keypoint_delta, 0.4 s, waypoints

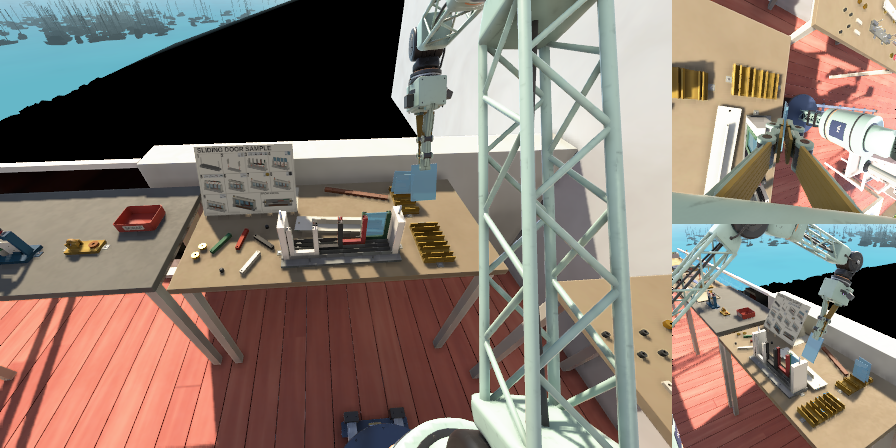R 285 431 736, 7 88 -48, 5 -48 -88, 3. Base. Camera 783, 0 69 72, 100 0 0

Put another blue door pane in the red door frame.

R337482423504519577504535581 B500500500
